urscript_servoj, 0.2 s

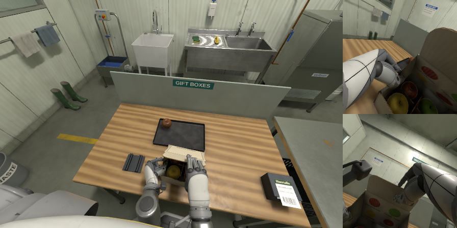R joints -2 27 -76 123 -91 -62 94, 350 8 276, 83 28 -49, 50 4 87, 16, tips 15 28 134, 16 73 136, 7 47 80, -11 43 71. L joints -20 23 -55 116 -69 -66 154, 388 121 138, 76 -40 -51, -47 -88 -1, 0, tips 17 -44 134, 17 -60 135, 7 -48 68, -11 -47 60. Torso joints 880. Camera 128 19 779, 66 17 -73, 24 -97 0
servoj([-0.0422, 0.4745, -1.3183, 2.1412, -1.5933, -1.0787, 1.6373]) # right
rq_move(216) # right
set_thumb([0.015, 0.028, 0.134]) # right
set_index([0.016, 0.073, 0.136]) # right
set_middle([0.007, 0.047, 0.080]) # right
set_ring([-0.011, 0.043, 0.071]) # right
servoj([-0.3447, 0.3958, -0.9551, 2.0193, -1.1959, -1.1485, 2.6819]) # left
rq_move(255) # left
set_thumb([0.017, -0.044, 0.134]) # left
set_index([0.017, -0.060, 0.135]) # left
set_middle([0.007, -0.048, 0.068]) # left
set_ring([-0.011, -0.047, 0.060]) # left
set_torso([0.880])

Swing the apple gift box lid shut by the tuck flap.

rq_move(232) # right
set_thumb([0.016, 0.031, 0.134]) # right
set_index([0.016, 0.067, 0.136]) # right
set_middle([0.006, 0.047, 0.079]) # right
servoj([-0.3436, 0.4044, -0.9560, 2.0233, -1.1811, -1.1381, 2.6777]) # left
set_thumb([0.019, -0.060, 0.129]) # left
set_index([0.022, -0.038, 0.124]) # left
set_middle([0.007, -0.048, 0.069]) # left
set_ring([-0.011, -0.046, 0.060]) # left
